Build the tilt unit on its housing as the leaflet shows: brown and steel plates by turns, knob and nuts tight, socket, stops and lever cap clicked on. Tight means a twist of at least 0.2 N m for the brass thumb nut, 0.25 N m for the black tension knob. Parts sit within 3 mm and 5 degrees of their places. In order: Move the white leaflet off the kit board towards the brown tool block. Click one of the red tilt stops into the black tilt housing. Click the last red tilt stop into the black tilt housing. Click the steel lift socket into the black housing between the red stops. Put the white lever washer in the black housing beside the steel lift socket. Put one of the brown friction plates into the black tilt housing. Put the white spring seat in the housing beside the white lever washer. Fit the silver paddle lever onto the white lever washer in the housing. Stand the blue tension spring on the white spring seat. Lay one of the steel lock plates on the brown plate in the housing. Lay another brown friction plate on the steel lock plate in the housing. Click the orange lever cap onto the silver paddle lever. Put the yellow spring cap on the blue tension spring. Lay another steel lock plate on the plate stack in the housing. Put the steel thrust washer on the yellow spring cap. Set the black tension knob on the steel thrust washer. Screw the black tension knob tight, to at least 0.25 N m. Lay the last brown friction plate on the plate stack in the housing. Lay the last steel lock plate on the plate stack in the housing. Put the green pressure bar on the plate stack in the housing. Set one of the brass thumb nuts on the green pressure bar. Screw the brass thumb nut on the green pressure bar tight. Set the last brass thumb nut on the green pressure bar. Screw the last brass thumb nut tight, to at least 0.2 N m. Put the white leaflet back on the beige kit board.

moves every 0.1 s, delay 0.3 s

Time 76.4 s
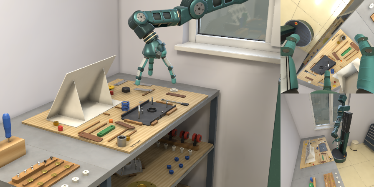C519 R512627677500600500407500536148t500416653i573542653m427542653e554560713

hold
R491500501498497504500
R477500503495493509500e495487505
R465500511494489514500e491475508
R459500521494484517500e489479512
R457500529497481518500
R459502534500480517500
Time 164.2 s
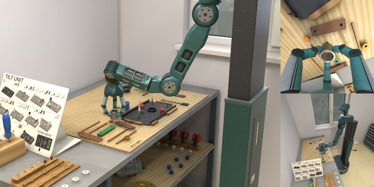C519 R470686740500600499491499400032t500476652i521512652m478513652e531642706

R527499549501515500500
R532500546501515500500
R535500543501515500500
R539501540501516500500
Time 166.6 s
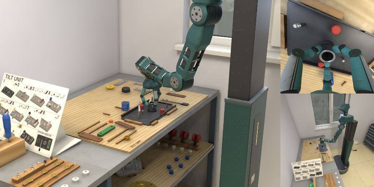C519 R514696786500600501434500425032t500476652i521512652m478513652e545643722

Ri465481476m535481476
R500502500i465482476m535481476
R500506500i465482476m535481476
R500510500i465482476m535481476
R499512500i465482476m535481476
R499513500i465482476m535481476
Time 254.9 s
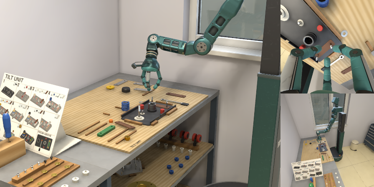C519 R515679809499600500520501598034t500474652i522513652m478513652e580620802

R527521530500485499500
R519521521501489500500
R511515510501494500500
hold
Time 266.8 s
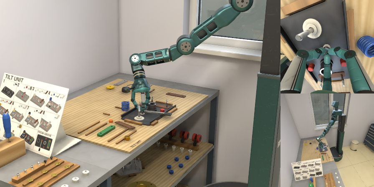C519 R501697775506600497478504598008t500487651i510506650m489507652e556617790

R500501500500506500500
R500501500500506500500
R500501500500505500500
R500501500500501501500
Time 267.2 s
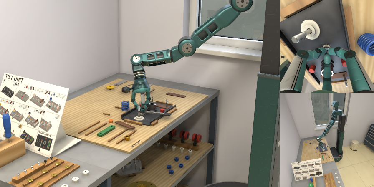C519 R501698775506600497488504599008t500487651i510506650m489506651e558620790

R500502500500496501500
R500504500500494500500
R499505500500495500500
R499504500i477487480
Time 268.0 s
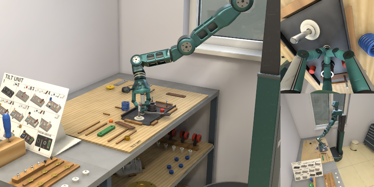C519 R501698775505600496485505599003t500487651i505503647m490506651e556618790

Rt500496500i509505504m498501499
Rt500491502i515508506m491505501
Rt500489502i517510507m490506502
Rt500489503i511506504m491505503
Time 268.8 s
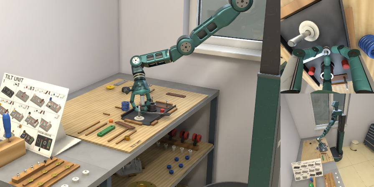C519 R500699775505600497485504599029t500475653i520512653m482510652e556618790

hold
Rm495503501
hold
R502494501
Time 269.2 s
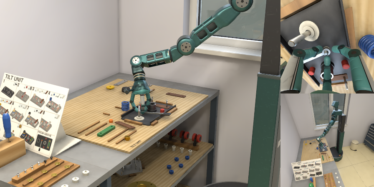C519 R500699775505600497485504599027t500478652i520512653m483510652e556618790

R502483501m494503502
R506478499
R514482495m499501501
R524488490m502499499
R531491487m503498499
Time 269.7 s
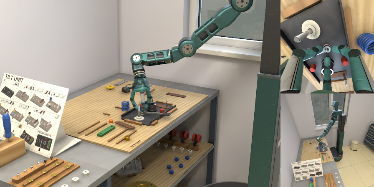C519 R501694775505600497485504599030t500478652i520512653m478513653e560622790

R537494486
R543497486
R549500487
R552502488
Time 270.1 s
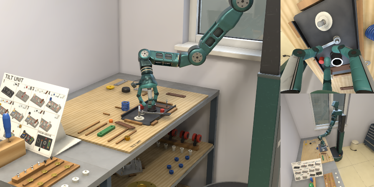C519 R513690770505600497485504599029t500478652i520512653m480512653e574633787

R550507490
R543513494
R530518497
R513520498
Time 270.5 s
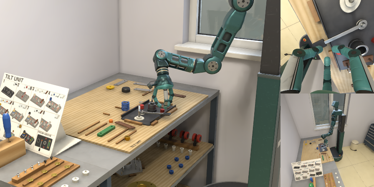C519 R534691765505600497485504599028t500478652i520512653m480511653e594643785

R502516497
R496508495
R495501494
R496499493
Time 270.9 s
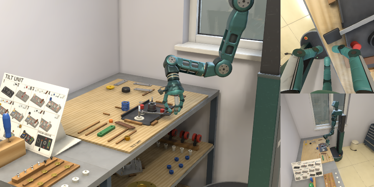C519 R542698764505600497485504599028t500478652i520511653m480511653e602645785

R497500493
R496500493
R495500493
R495500493
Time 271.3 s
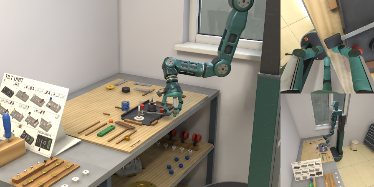C519 R540698761505600497485504599028t500478652i520511653m480511653e600645784

R497500495
hold
hold
hold
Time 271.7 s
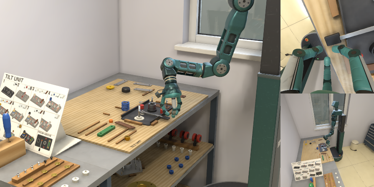C519 R538698758505600497485504599028t500478652i520511653m480511653e598644784

R499488500500501500500t500494500i505503500m495503500
R495475501500503500500t500488500i509505500m490506500
R481470505501513500500t500487500i511506500m489507500
R468472509501524500500
R459478513501530501500
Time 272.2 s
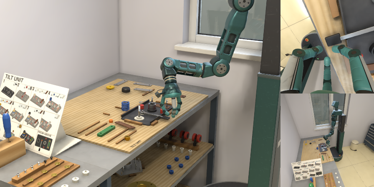C519 R538695758505600497486504599034t500474652i522513653m478513653e598644784

R457485516502531501500
R457491518502532500500
R457493520502532501500
R457495523502532501500
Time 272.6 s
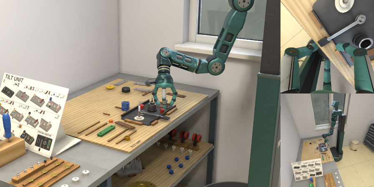C519 R524685763504600497520502598056t500463652i531518653m469518653e589641785

R458497525502532501500
R459499527502532501500
R459500529502532502500
R460502532502532502500
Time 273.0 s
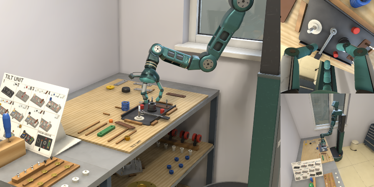C519 R506682771503600498562500578056t500463652i531518653m468518653e579636786

R462505533502532502500
R469509529502527501500
R477512523501520501500
R487509513501511501500
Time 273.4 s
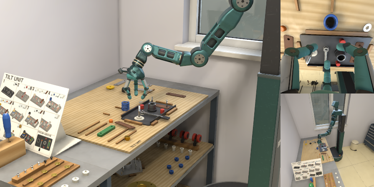C519 R487682786501600499593499536056t500463652i531518653m468518653e569630789

hold
hold
hold
R501500500
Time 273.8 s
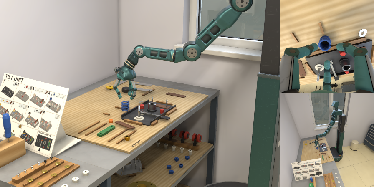C519 R480686792501600499599499517056t500463652i532518653m468518653e563625790

R500502500
R497510499
R494518498500499501500
R495522498
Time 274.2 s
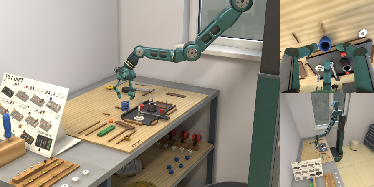C519 R481686792500600500598500518056t500463652i532518653m468518653e564626790

R498522500
R499518500
R500514500
R500508500
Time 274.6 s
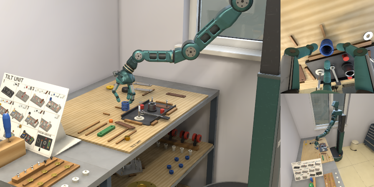C519 R479693791500600500598500518056t500463652i532518653m468518653e561623790

hold
hold
hold
Rt500505500i495497500m505497500
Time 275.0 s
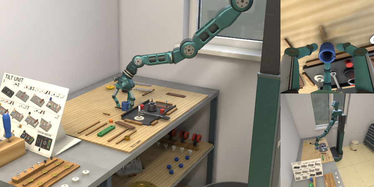C519 R479698791500600500598500518056t500463652i532518653m468518653e560622790

hold
Rt500505500m505497500
Rt500504500i495497500m505497500
Rt500504500m505497500
Rt500504500i495497500m505497500
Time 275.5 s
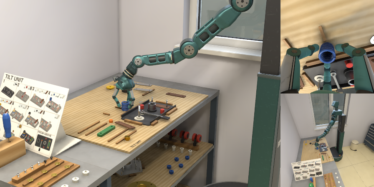C519 R479698791499600500598501518046t500468652i527516653m473516653e560622790

Rt500502500i497498499m503498499
Rt500506498i491495496m509495496
Rt500511496i485491493m516491493
Rt500513495i483490492m517490492
Rt500510496i486492494m514492494
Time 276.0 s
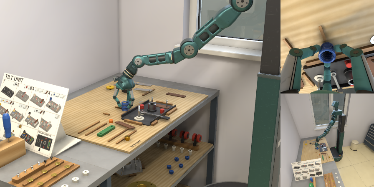C519 R479698791499600500598501518039t500471653i524514653m476514653e560622790

Rt500508497i489494495m511493495
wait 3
R500489500
R501476499
R503463493500498500500
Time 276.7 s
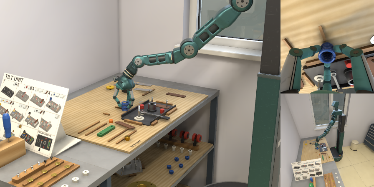C519 R479698791499600500598501518038t500472652i523513652m476514652e560622790

R507456485500496499500t500509496m512493494
R511456473500493500500t500510496i487492494m514492493
R516462463500491500500t500512496i485491494m515491493
R521471456500489499500t500512496i484491493m516490493
